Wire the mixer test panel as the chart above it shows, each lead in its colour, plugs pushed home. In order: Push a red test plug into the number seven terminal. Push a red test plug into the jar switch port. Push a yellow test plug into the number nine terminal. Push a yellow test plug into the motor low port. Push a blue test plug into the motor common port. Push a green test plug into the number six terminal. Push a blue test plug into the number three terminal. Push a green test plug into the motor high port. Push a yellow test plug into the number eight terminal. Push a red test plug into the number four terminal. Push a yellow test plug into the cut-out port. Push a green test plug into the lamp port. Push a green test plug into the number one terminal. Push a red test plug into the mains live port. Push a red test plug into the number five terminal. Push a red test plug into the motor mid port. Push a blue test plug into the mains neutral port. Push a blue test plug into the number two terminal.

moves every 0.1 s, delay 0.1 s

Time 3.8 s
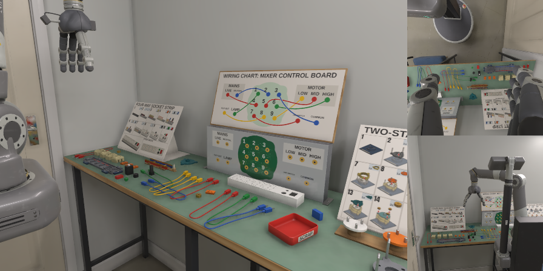C513 R393491486500600500434500575152t500408676i530590678m500590678r470590678e395430387

hold
Ri500503499r500503499
Ri500513494r500513494
Ri500520490r500520490
Ri500528483r500528483
Ri500522485r500522485
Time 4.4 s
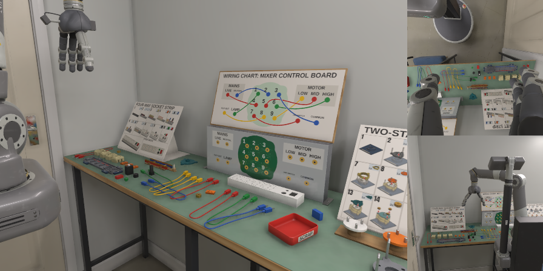C513 R393491486500600500434500575152t500408676i530611668m500590678r470611668e395430387

Ri500512491r500512491
Ri500506495r500506495
hold
hold
R500502500
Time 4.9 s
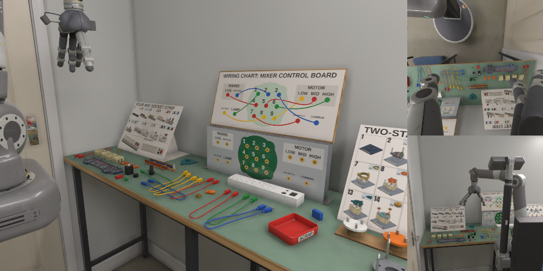C513 R393491486500600500434500575152t500407676i530623658m500590678r470623658e395430387

R500508500e500508500
R500515500e500517500
R500521500e500521500
R500526500e500520499
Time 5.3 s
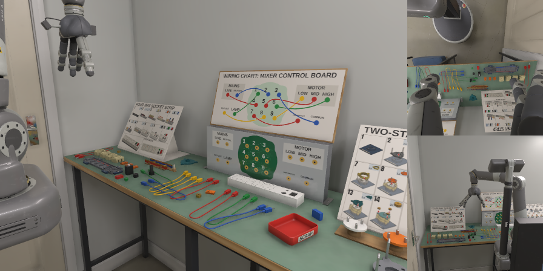C513 R393499486500600500434500575152t500407676i530623658m500590678r470623658e395436387

R500524499e500520499
R500521500e500520499
R500519500e500520500
R500520500e500520500
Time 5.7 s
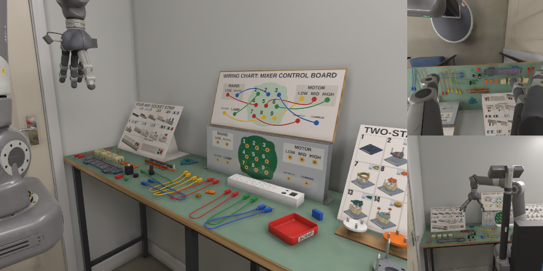C513 R393509486500600500434500575152t500407676i530623658m500590678r470623658e395445387

R500519500e500520500
R500519500e500520500
R500519500e500520500
R500516500e500520500
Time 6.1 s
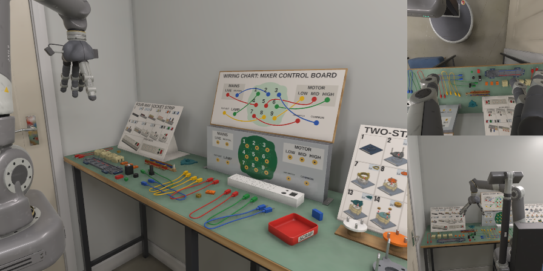C513 R393517486500600500434500575152t500407676i530623658m500590678r470623658e395454387

R500508499e500516500
hold
hold
hold
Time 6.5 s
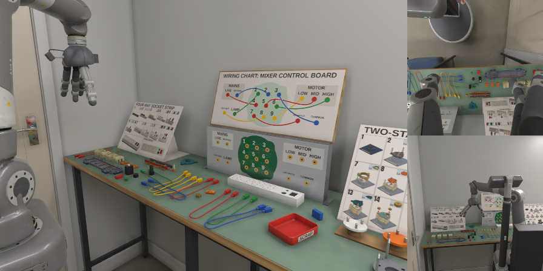C513 R393519486500600500434500575152t500407676i530623658m500590678r470623658e395458387

hold
R500501500
R505504500t500508500m500492500
R513510499501500499500t500512500m500488500
R523518497503499498500t500511500m500489500
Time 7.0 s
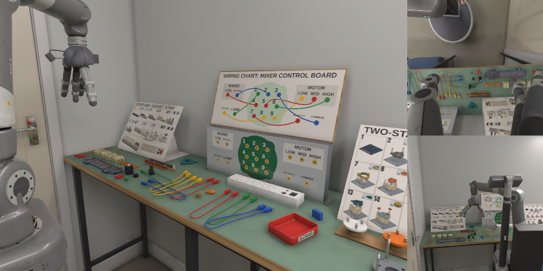C513 R395520486500600500434500575150t500412677i530623658m500585679r470623658e395458387

R530524495504499498500t500509499m500490499
R536528495504499498500t500507499m500489499
R538530496504498498500t500507500m500489500
R539531496504498497500t500507500m500488500
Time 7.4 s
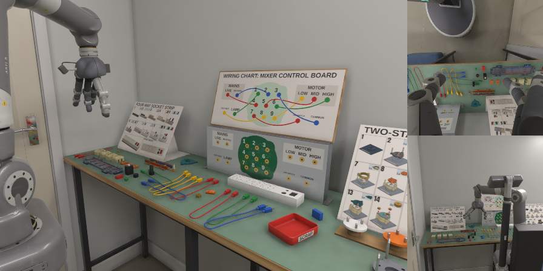C513 R409531484503600505432498573123t500424676i530623658m500570678r470623658e396457382

R539531495504499497500t500507500m500488500
R539531494505499497500t500508500m500488500
R539530495505499497500t500508499m500488500
R539530495505499497500t500508500m500488499
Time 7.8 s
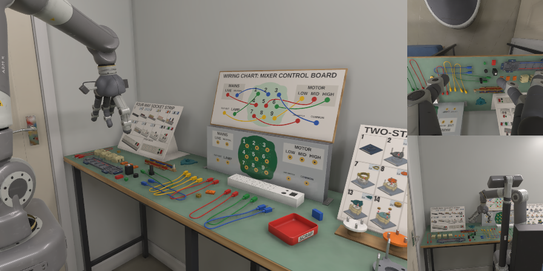C513 R426546482507599512430496572101t500431676i530623658m500556678r470623658e397457381

R539531495504499497500t500509500m500488494
R539531495504499497500t500509500m500488488
R539531495505498497500t500510500m500487484
R540531495505498497500t500510500m500489488
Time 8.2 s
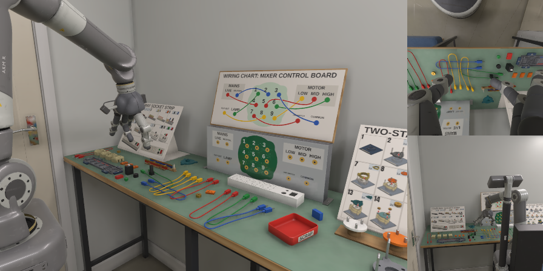C513 R444559481510598518429495570075t500441676i530623658m500539669r470623658e400457384

R540531495505499497500t500510499m500490494
R538530496505499497500t500511492m500491498
R536529496504499497500t500512487m500488499
R531525496504499498500t500512484m500495500
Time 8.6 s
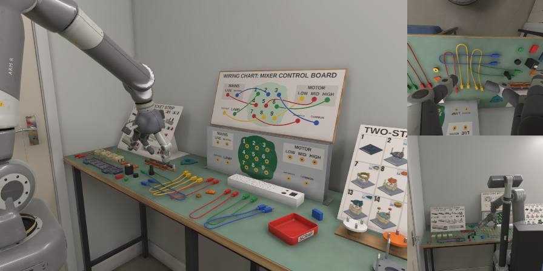C513 R461573479513596524427493568049t500454672i530623658m500527660r470623658e405459391

R525519497503500498500t500512488m500495500
R516512498502500498500t500509493m500496500
Rt500507498
Rt500505500m500498500
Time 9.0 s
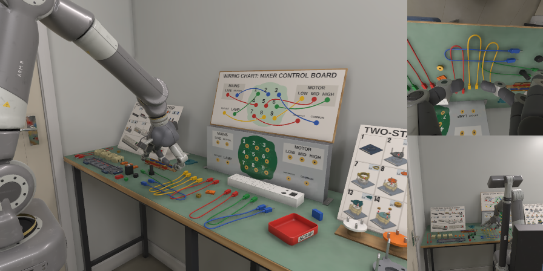C513 R471581478515595528427492568027t500469657i530623658m500519660r470623658e409460395

Rt500505501
R500500500t500506500
Rt500506500
Rt500505500
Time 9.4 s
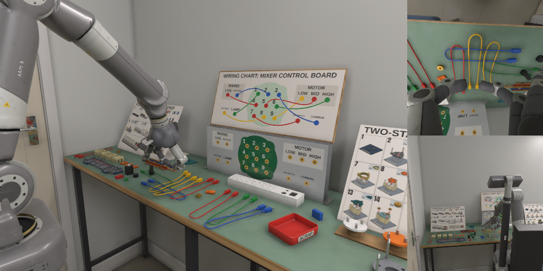C513 R470580478515595528427492568021t500474658i530623658m500519660r470623658e408460394

R503500499501500500500t500501500m500499500
R512500497502501499500t500502499i500499500m500495498r500499500
R522500495503503498500t500500499i500501499m500499500r500501499
R531500493504504497500t500503499i500500499m500496498r500500499
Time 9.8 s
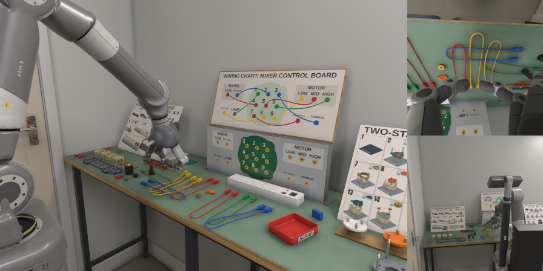C513 R474580477517594530427491568016t500477658i530621660m500516659r470621660e410460394

R538500491504504496500t500502501i500505496m500503501r500505496
R542500490505505495500t500502501
R543500490506506495500i500503497r500503497
R544500490505506494500i500504496r500504496
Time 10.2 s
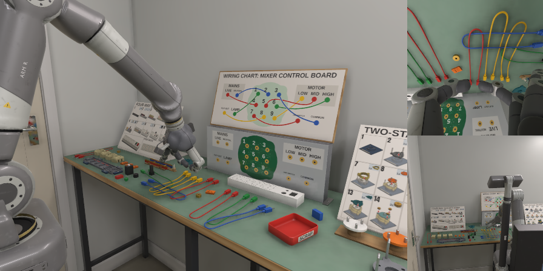C513 R491581474524591535432490573016t500479658i530622659m500518660r470622659e415462395

R544501490505505494500
R543504490505505495500
R538510491505505495500
R526522494503503496500
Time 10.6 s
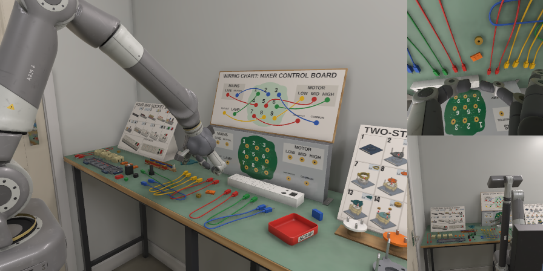C513 R511582469534586539438490578016t500479658i530621660m500519660r470621660e424464397

R514530496502502497500e524510505
R506527499e519508503
R501518500e514506500
R499508500e507503499
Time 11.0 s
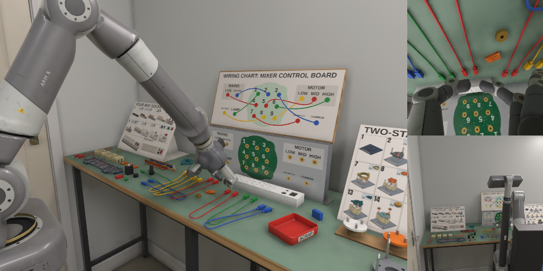C513 R517593468537584540439490579016t500479658i530621660m500519660r470621660e433468398

R499502500e502501500
hold
hold
R501507502502497501500
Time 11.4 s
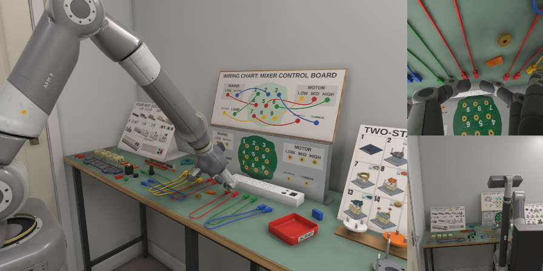C513 R517594468538584540439490579016t500479658i530621660m500519660r470621660e433468398

R501513503503494502500
R503515502503494502500i500505496r500505496
R502513504502496502500
R502511505i500503497r500503497
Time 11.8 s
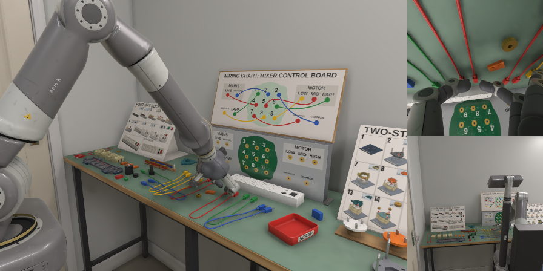C513 R518600469533583545434486574016t500479658i530623658m500519660r470623658e443472393

R503508504501499500500
R502504502
hold
Rt500499500
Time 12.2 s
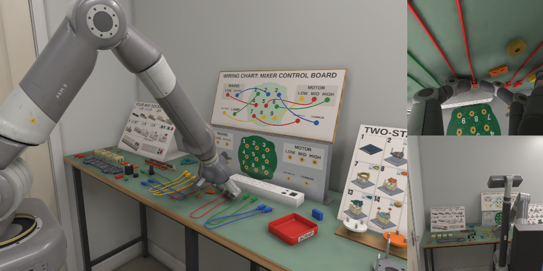C513 R518602471532583546433485573015t500480658i530625657m500519660r470625657e446474392

hold
hold
hold
Rt500502500m500498500
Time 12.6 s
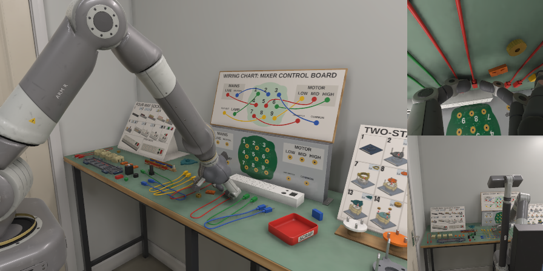C513 R518602471532583546433485573016t500480657i530625656m500519660r470625656e446474392

Rt500504500m500495500
Rt500504500
Rt500504500m500495500
Rt500503500m500495500
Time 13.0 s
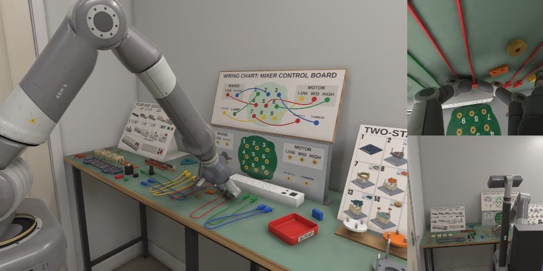C513 R519602471532583546433485573008t500483657i530625656m500514660r470625656e446474392

Rt500503500m500495500
Rt500500499i500499501m500497499r500499501
Rt500507496i500495505m500488493r500495505
Rt500512493i500493506m500480487r500493506
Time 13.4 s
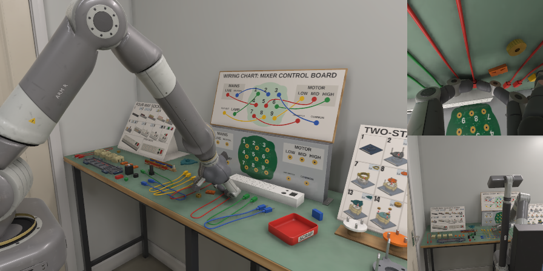C513 R518602471532583546433485573005t500484658i530624658m500512660r470624658e446474392

Rt500514492i500493506m500478485r500493506
Ri500492506r500492506
Rt500515491i500492506r500492506
Ri500492506m500478485r500492506
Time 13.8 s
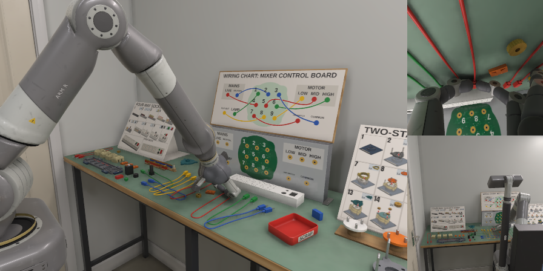C513 R518602471532583546433485573004t500484658i530614665m500512660r470614665e446474392

Ri500492505r500492505
Ri500492505r500492505
R500498501i500493504r500493504
R501494500i500492505r500493504
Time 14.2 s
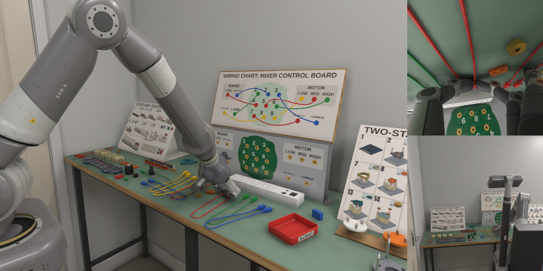C513 R518602471532583547433484573004t500484658i530608670m500512660r470606671e446474392

R501488500
R500483500i500495503m500477486r500495502
R500478500
R500475500i500499500r500497501
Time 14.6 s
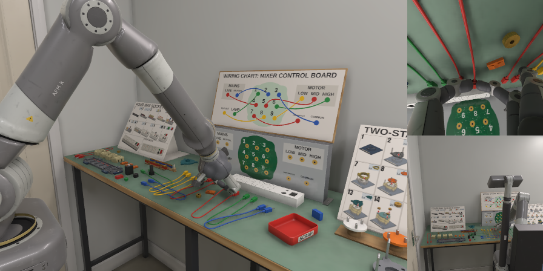C513 R519595471532583547433485573004t500484659i530600675m500511660r470598675e440470392

R500478500m500477485r500496502
R500482500
R501489500i500498501
hold
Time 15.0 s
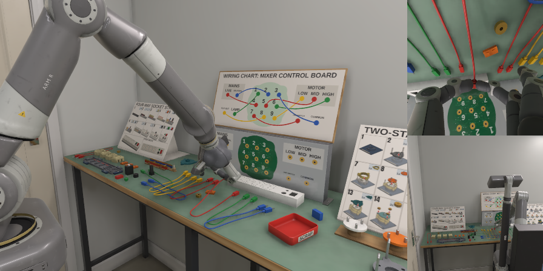C513 R519587471532583547433484573004t500484659i530599675m500511661r470595676e435468392

R500500500
hold
Ri500506497r500505497
Ri500513492r500513493
Ri500513492r500513493
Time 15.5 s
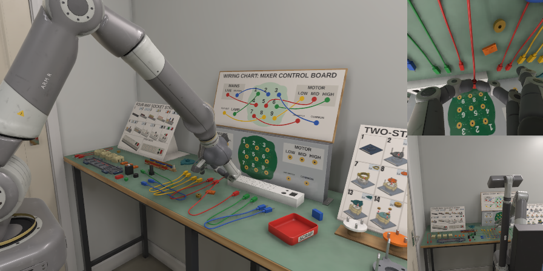C513 R519587471532583546433485573004t500484659i530600674m500511661r470597675e435468392

Ri500513492r500513492
Ri500512491r500513491
Ri500512491r500512491
Ri500509492r500511492
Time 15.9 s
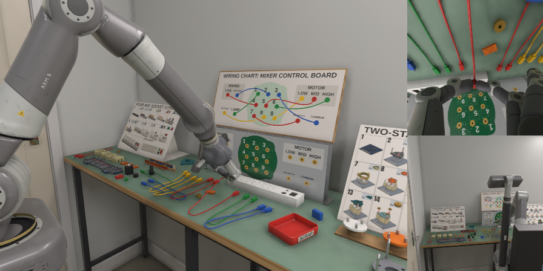C513 R519587471532583546433485573004t500484659i530619662m500511661r470616664e435468392

Ri500508493r500507494
Ri500504496r500505496
hold
hold
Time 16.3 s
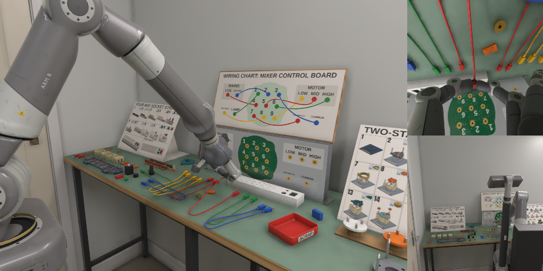C513 R519587471532583546433485573004t500484659i530624658m500511661r470623658e435468392

R504501509499498500500
R509502519497495499500
R513504529496492497500e510512525
R517505535496491496500
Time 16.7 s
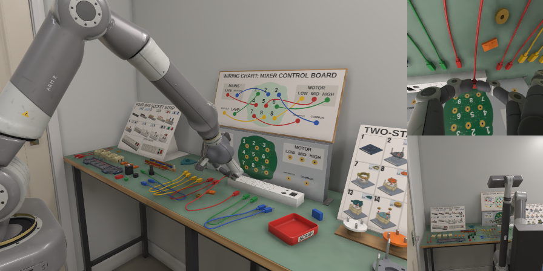C513 R522588478530584546428489568004t500484659i530624658m500511661r470624657e438471399

R521506535497494498500
R523506531499497499500
R520504524
R515501516
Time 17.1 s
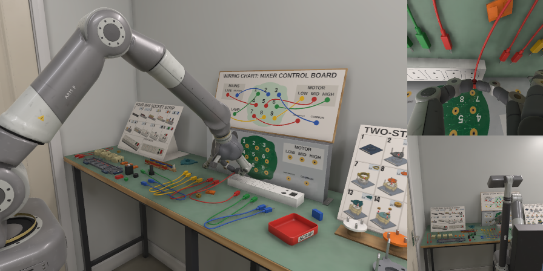C513 R531590492528585545423492564004t500484659i530624657m500511661r470624657e445479410

R508499508
hold
R500499500
hold
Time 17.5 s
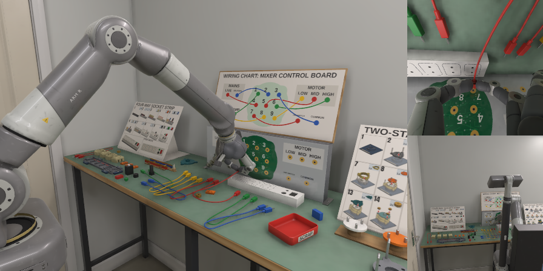C513 R533590494529584545423492564004t500484659i530624657m500511661r470624657e446481411

hold
R501500500
R502499501500499499500
R503499503
R503500503
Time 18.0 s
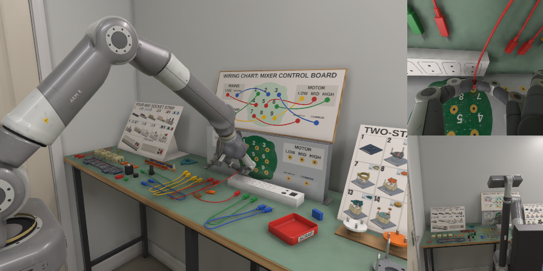C513 R534590495529584546423493563004t500484659i530624657m500511661r470624657e447481411

R503500503
R504500504
R504500505
R504500504
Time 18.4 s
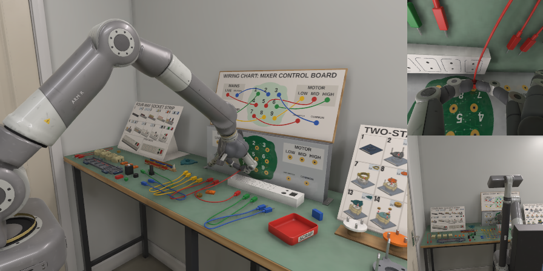C513 R536590497529584545423493563004t500484659i530624657m500511661r470624657e448483413

R502500503
R501500502
hold
hold
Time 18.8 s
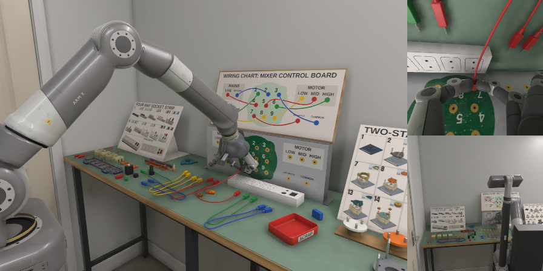C513 R536590497529584546423493563004t500484659i530624657m500511661r470624657e448483413

hold
R502500503
R504501506
R506502508
R508502509
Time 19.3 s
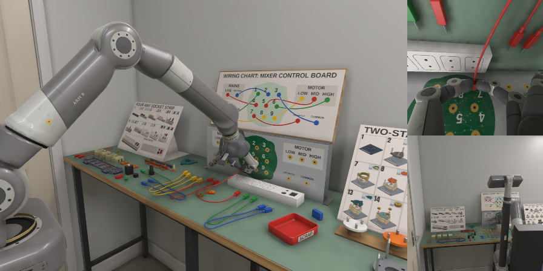C513 R537590498529584546423493563004t500484659i530624657m500511661r470624657e449485414

R506502507
Ri500504496r500502498
R505502505
hold
R504501505t500511493i500502498m500482489
